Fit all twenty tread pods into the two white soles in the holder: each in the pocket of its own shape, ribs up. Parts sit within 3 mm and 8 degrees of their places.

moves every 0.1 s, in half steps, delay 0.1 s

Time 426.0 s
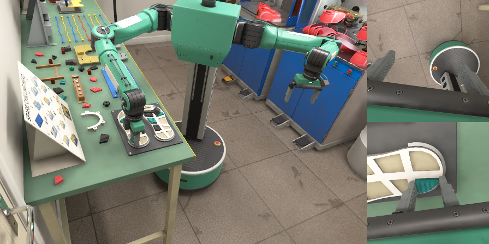C539 R465707460499600500545501411039e420629539 L647667502500600500400500497110e698630577

hold
hold
hold
R499490504
R497478504
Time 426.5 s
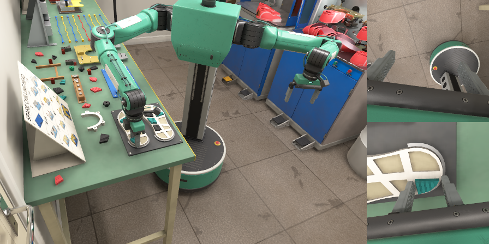C539 R466707460499600500545500411047e420629539 L647667502500600500400500497110e698630577

R493452507500502498500
R485428513500508498500e483460513
R463412531500524500500e464448529
R439412549500538500521e446450546
R417432567500552498500e430462565
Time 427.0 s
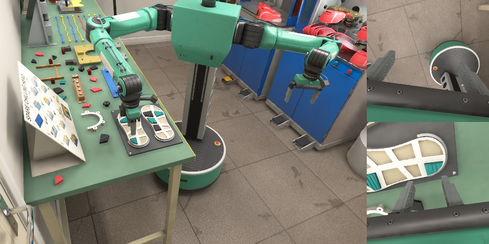C539 R460691465499600499533500406047e415621543 L647667502500600500400500497110e698630577

R403458576502560498500
R398482582502564500500
R398494582502564500500
R398500582502564500500e436502593
R398500580500564500500e445500593
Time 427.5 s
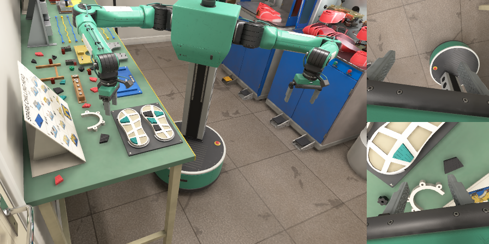C539 R435683485500600500478500402068e395615565 L647667502500600500400500497110e698630577

R398500580500564498500e450500598
R398500582502564498500e458502596
R398500582502564500500
R400498580502564500500
R400498580500562500500
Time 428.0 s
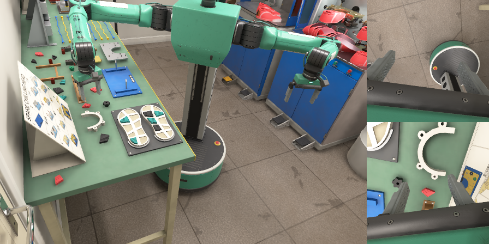C539 R408683506500600500427500432068e382616592 L647667502500600500400500497110e698631577

R400500580500562500500
R400500580502564500500e487512585
R400498580502564500500e492512580
R400498580500562500500e496514579
R400502580500562500500e501514578
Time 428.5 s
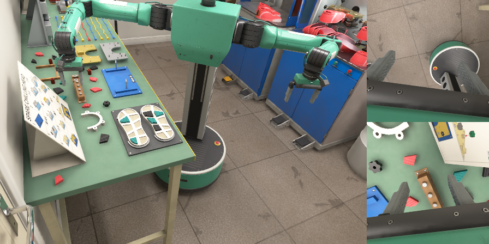C539 R382683527500600500401500485068e378620618 L647667502500600500400500497110e698630577

R400506580500564500500
R400516580502562500500
R410540574502556500500
R422564562500550500500
R446578544500536502500
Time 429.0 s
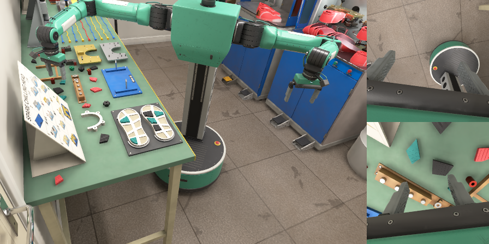C539 R356689548501600500408501540068e379625636 L647667502500600500400500497110e698630577

R471574525502520502500
R490552510
R499528504
hold
R502500502
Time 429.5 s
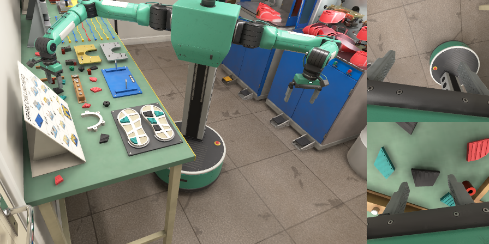C539 R350704552500600501414500551068e379626637 L647667502500600500400500497110e698630577

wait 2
R502498500
hold
R504498501
R506498499
hold
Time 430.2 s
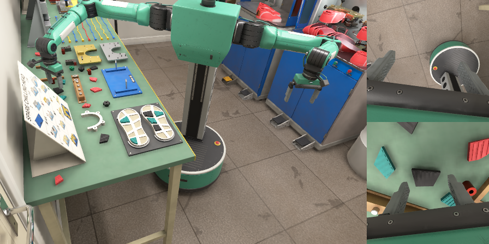C539 R351704552500600501414500551068e379626637 L647667502500600500400500497110e698630577

hold
hold
R500512502498502500500
R500526502498504500500
R500530502
R502526500
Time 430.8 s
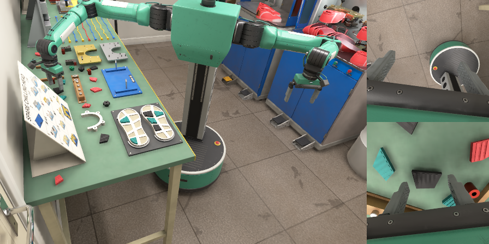C539 R351707552500600500415500552068e379627637 L647667502500600500400500497110e698630577

R502518500
R500508500
hold
hold
R502498502500500500473
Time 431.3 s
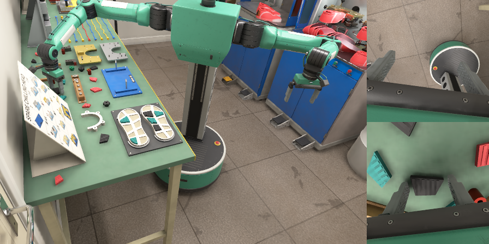C539 R351711552500600500415500553068e379627635 L647667502500600500400500497110e698630577

hold
hold
hold
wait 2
R502490502
R502476502
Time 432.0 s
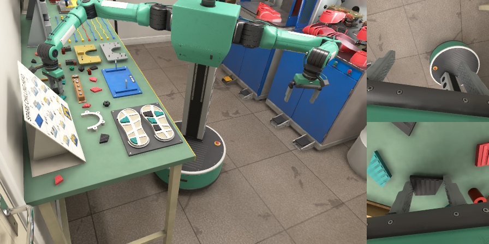C539 R351711552500600500415500553053e379627635 L647667502500600500400500497110e698630577

R502448502
R504420501500498500500
R517402495500492500500
R535398489500482500500
R566414477502464500500
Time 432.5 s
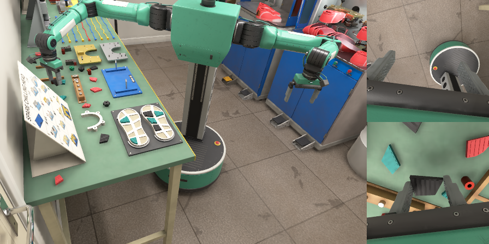C539 R352696551500600500414500551053e380626639 L647667502500600500400500497110e698630577

R597438466502448500500
R616466460500438500500
R625486458500434498500e495486464 Le502500498
R627496456500434498500e495482452
R627498456500432498500e495480442
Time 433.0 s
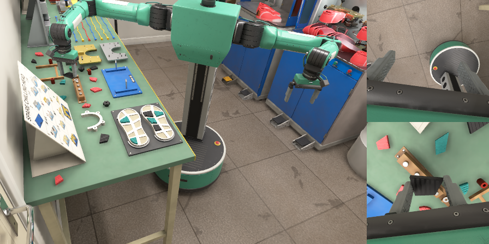C539 R377682542499600501400499506053e379624635 L647667502500600500400500497110e698630577

R627500456500432498500
R627498456500432498500
R627500458498432498500
R627500456498432500500e509476406
R627500458498432500500
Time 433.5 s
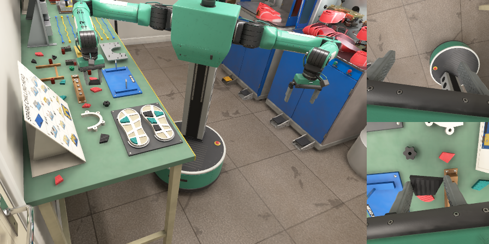C539 R411682530500600501416500446053e378620616 L647667502500600500400500497110e698631577

R625498456500434500500
R625498458500434498500
R625498458500432498500e538486383
R627498458498432498500e546484385
R627498458498434498500e553486386
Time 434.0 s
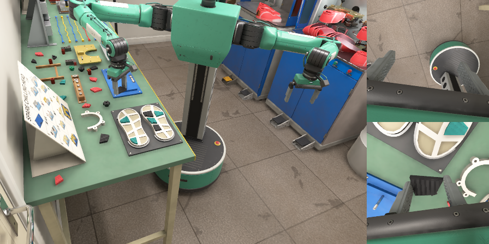C539 R444682518499600501464501407053e384614587 L647667502500600500400500497110e698631577

R625502458498434500500e566492385
R623508457498432500500e573500388
R622534459500434498500e579516393
R616558460500436498500e586530399
R597576466498446500500
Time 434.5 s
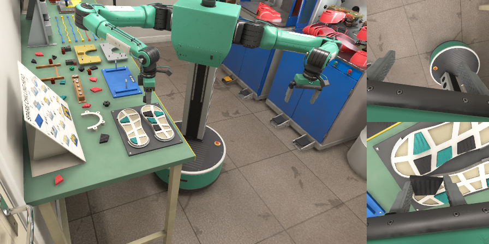C539 R478685505499600501526501403053e402613556 L647667502500600500400500497110e698631577

R572580476498460500500
R539560487498478500500
R513532496498492500500
R500512502
hold
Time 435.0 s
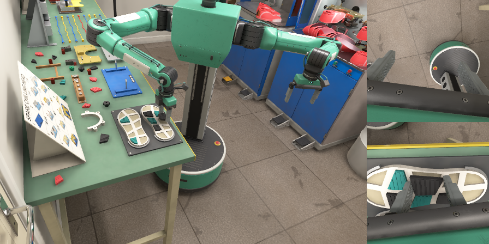C539 R495702499499600501555501417053e416623542 L647667502500600500400500497110e698631577

hold
hold
hold
R498498502
R493498503
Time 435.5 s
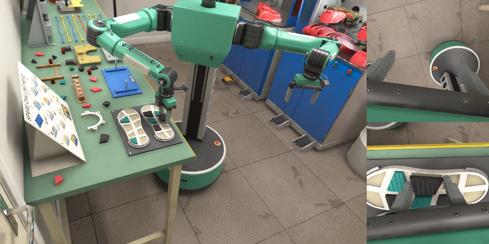C539 R495702499499600501555501416053e416623542 L647667502500600500400500497110e698631577

hold
hold
hold
R500506502
R500512500
R500514502
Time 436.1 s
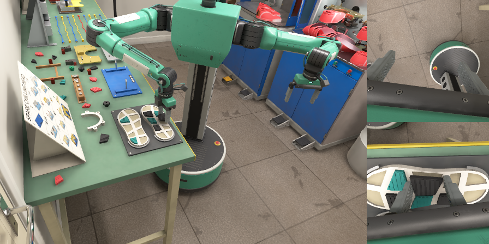C539 R494703499499600501555501416053e415623542 L647667502500600500400500497110e698631577

R498512502
R497510504
R499510504
R500506502
hold
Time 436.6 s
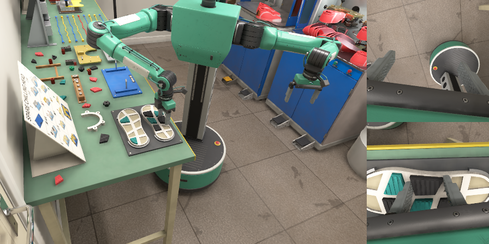C539 R494706499499600501555501416053e416626542 L647667502500600500400500497110e698631577

hold
hold
R498500502500502500510
R498500502500502500505
hold
R499498504
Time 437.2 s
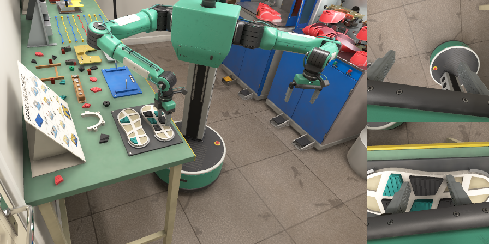C539 R494707499499600501554501416061e416626542 L647667502500600500400500497110e698631577

R499494504
R500486502e505488497
R495464505500502500500e497476504
R485434513500508500500e483464515 Le500494498
R465414530500524500500e460458535
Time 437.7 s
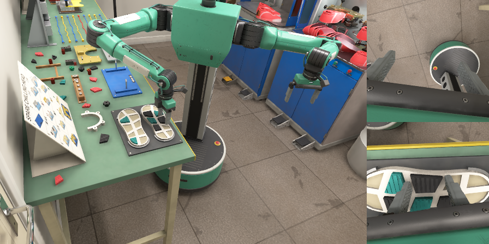C539 R494703499499600501554501416058e416623542 L647667502500600500400500497110e698632577

R439408549498544500500e439448559
R415428569500562500482e424458583
R401452576500572500500
R396476581500576500500
R394492583502578498500
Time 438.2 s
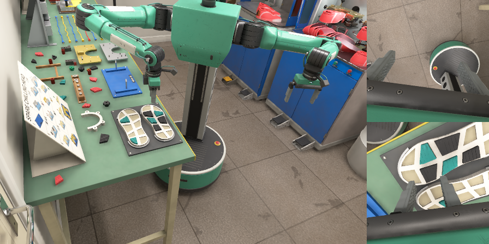C539 R477684513499600500513500401040e399612561 L647667502500600500400500497110e698631577

R393500585502578498500e429506631
R393500585502578500500
R393500585502578502500
R393502585502578502500
R393500585502578500500
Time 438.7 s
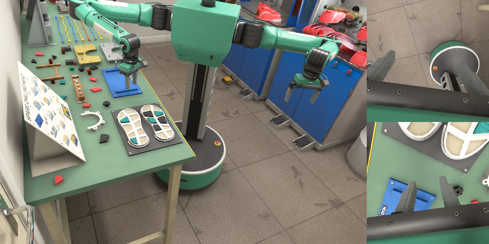C539 R449683535500600500444500417040e381615597 L647667502500600500400500497110e698631577

R393500585500576500500
R391500584500578500500
R393500585502578500500
R393502585502578500500
R394502583502578500500e539542632
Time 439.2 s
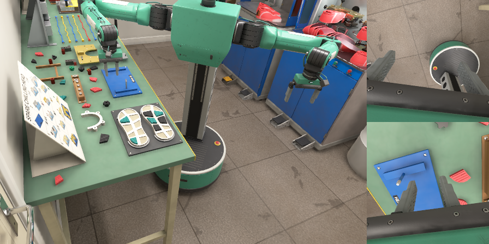C539 R422683557500600500403500474040e380625640 L647667502500600500400500497110e698631577

R393500585502578502500
R394500583502578502500
R393502585502578500500e550532596
R393500585502578500500e549530581
R393500585502578500500e546528566
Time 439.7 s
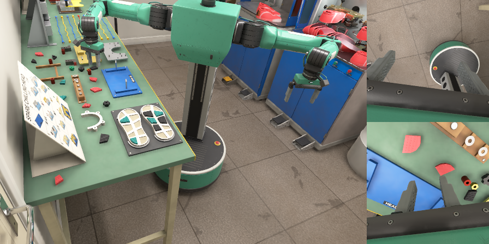C539 R394683579500600500410500544040e392636671 L647667502500600500400500497110e698630577

R393500585502576502500e540520553
R393500585502578502500e536512546
R393500585500578502500e530510535
R393498585500578500500e522512523
R393500585502578500500e513506515
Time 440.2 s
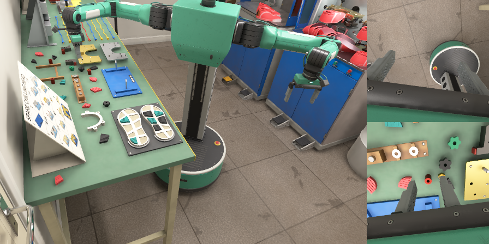C539 R366683601500600500461500592040e403641685 L647667502500600500400500497110e698630577

R393500585502578502500e507502507
R393500585502578502500e500500500
R393498585502578502500e493498493
R394498583502578502500e487498485
R398502580502576502500e480496478
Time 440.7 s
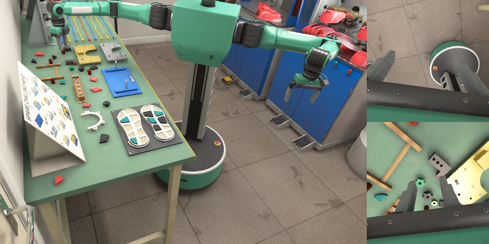C539 R338683623501600500532500595040e404642686 L647667502500600500400500497110e698630577

R403506576502572502500e475492473
R420522565502560502500
R444548546502540502500
R468568526502522502500
R485580511502510502500
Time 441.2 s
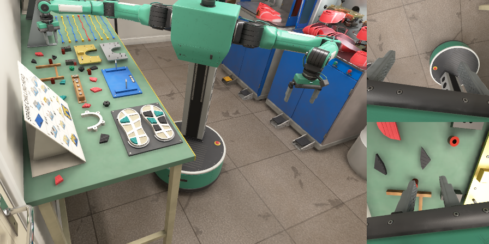C539 R316689641501600500578499562040e399641681 L647667502500600500400500497110e698631577

R495570503
R500544502
R502518500e500512498
hold
hold
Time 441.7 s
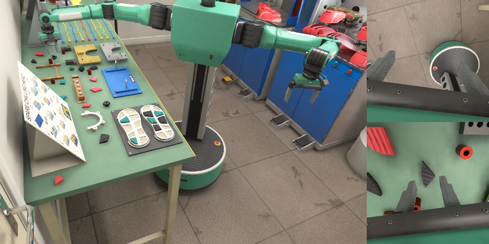C539 R314704642500600501581499559040e399643679 L647667502500600500400500497110e698630577

R502498502
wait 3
R504498501
hold
R504498501
hold
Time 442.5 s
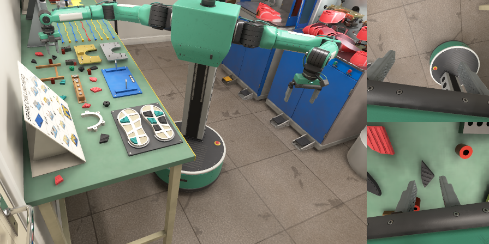C539 R315704642500600501581500559040e399644680 L647667502500600500400500497110e698630577

hold
R502512500
R502526500500502500500
R502530500
R502526500
R502516500
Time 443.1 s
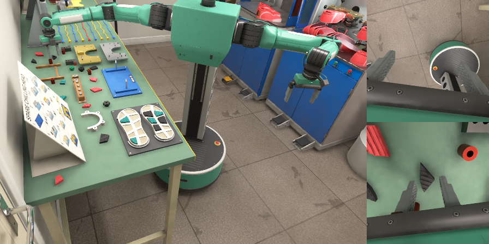C539 R315709642500600501582499558040e399645679 L647667502500600500400500497110e698630577

R500508502
hold
R502500500
hold
R502498502500500500473
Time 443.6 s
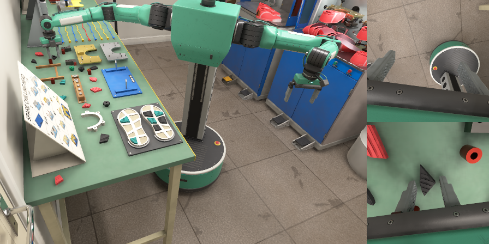C539 R315711642500600501582499558040e399645679 L647667502500600500400500497110e698630577

R502498502
hold
hold
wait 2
R502490500
R502476500
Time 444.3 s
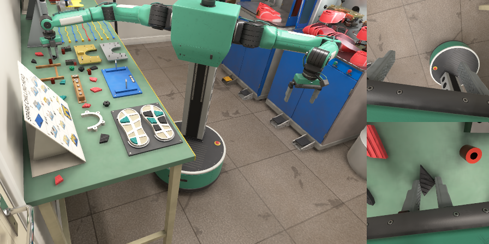C539 R315711642500600501582499558025e399645679 L647667502500600500400500497110e698630577

R502448500
R502422500498498500500
R510404492498494500500e503488507
R522402480500486500500e503490507
R544416456502472500500e504490509
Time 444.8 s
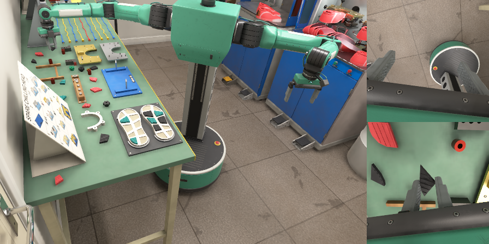C539 R316693640500600500580500560025e400642681 L647667502500600500400500497110e698630577

R564436433500456500500e504494509
R582462418500444498500e508502510
R591484410500438498500
R596498407498436498500
R598500409498436498500
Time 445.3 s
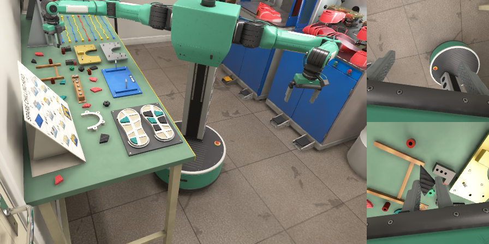C539 R335682621499600501545499589025e402641683 L647667502500600500400500497110e698630577

R599500412498436498500e493498493
R602500410498436500500e489500485
R603500413498434498500e482498476
R605498415500434498500e477492471
R604498417500436498500e473488464
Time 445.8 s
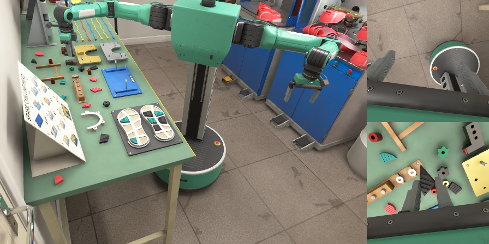C539 R361682597500600501487499599025e400640681 L647667502500600500400500497110e698630577

R606500417498436498500e469482459
R608500420498434498500e467482453
R609500422498434500500e463478440
R609498422498436500500e460472427
R611498424498436498500e460472416
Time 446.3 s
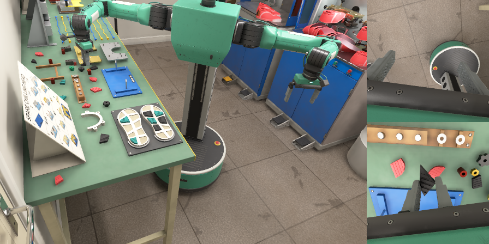C539 R389682575499600501434499575025e391635669 L647667502500600500400500497110e698631577

R613498427500434498500
R612498429498434498500
R614500431498436498500
R616498431498436498500
R617498434500436500500
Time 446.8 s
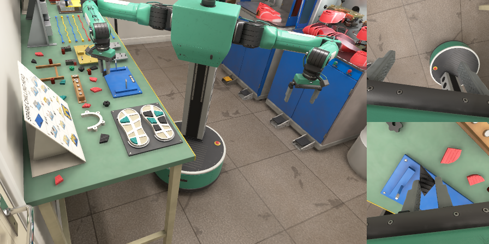C539 R418682556500600500403499525025e380626643 L647667502500600500400500497110e698630577

R619500436500436500500e493458350
R619500436498434498500e508452347
R618498438498436498500e520458347
R620502442500436498500
R620510442500436498500
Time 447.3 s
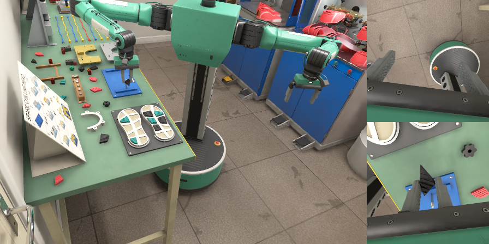C539 R449682538499600501406500466025e380615604 L647667502500600500400500497110e698631577

R619534444498436500500
R617558448498438500500e570508355
R602576457498448498500
R580578467498460498500
R546560483498474498500
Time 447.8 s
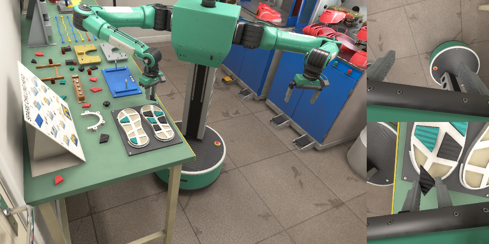C539 R478695524499600501436500423025e395616565 L647667502500600500400500497110e698631577

R520534494498488500500
R504512499498496500500
hold
hold
hold
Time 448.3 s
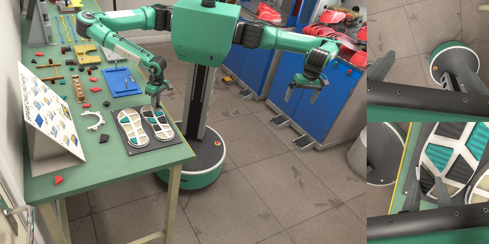C539 R483702522500600500444500417025e400621557 L647667502500600500400500497110e698631577

hold
R498500502
R495500503
hold
hold
hold
